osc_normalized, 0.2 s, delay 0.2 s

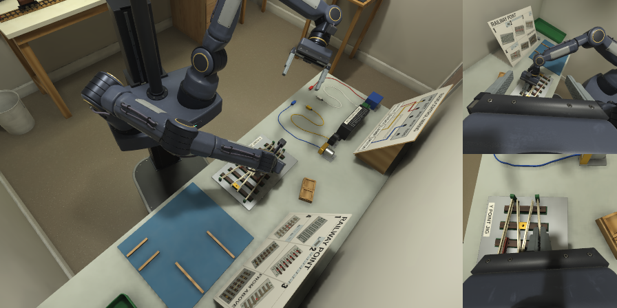R 448 304 40, -23 57 -79, 93 38 0, 3. L 378 378 406, 47 -71 -52, -74 -64 20, 110. Base. Camera 842 -231 1015, -44 34 -83, 52 85 7

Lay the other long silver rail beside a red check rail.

[0.001, -0.003, 0.007, 0.000, 0.000, 0.000, 0.68, 0.000, 0.000, 0.000, 0.000, 0.000, 0.000, -1.00, 0.000, 0.000, 0.000]
